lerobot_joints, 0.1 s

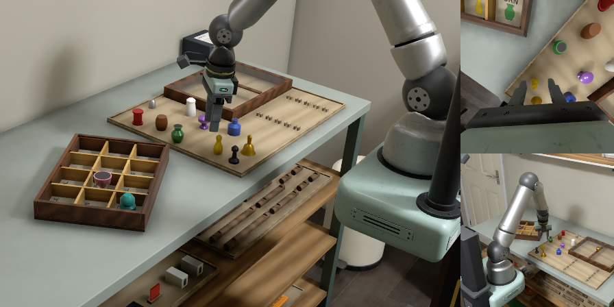R joints 8 32 24 115 -19 33 -19, 503 109 91, 5 5 -100, 74 -68 0, 44. Torso joints 526. Camera -344 1392 834, 46 -75 -47, -83 -56 8
{"j1.pos": 7.5, "j2.pos": 32.3, "j3.pos": 24.2, "j4.pos": 114.6, "j5.pos": -19.1, "j6.pos": 33.4, "j7.pos": -18.7, "grip.pos": 40, "t1.pos": 525.6}

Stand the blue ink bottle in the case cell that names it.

{"j1.pos": 14.4, "j2.pos": 31.8, "j3.pos": 23.9, "j4.pos": 115.5, "j5.pos": -17.6, "j6.pos": 32.6, "j7.pos": -23.0, "grip.pos": 40, "t1.pos": 525.6}
